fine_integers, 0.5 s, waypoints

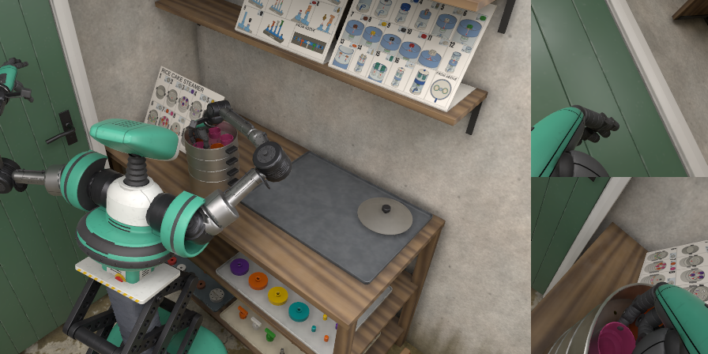R 458 37 1018, -1 0 -100, 23 97 -1, 27, tips 14 18 124, 15 75 125, 6 45 62, -10 43 56, -22 42 51. L 149 472 1309, 72 30 -62, -45 -48 -75, 96, tips 15 12 123, 21 -106 124, 4 -106 125, -13 -107 122, -28 -104 102. Base. Camera -699 -896 2052, 68 38 -63, 49 -87 0
45770,3693,101762,-3631,-31146,88,2744,1386,1786,12427,1453,7515,12536,639,4545,6248,-1032,4300,5627,-2206,4213,5118,14910,47152,130933,-21297,10220,-7535,9600,1510,1204,12307,2107,-10568,12423,401,-10621,12530,-1250,-10691,12154,-2811,-10440,10220,0,0,0

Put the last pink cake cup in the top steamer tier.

45605,3756,101733,-3624,-31145,103,3087,1373,1633,12428,1438,7834,12562,642,4468,6332,-1063,4245,5577,-2141,4114,5106,14935,47105,130929,-21283,10196,-7558,9600,1509,1204,12307,2107,-10567,12423,401,-10620,12530,-1250,-10691,12154,-2810,-10440,10220,-1,12,3
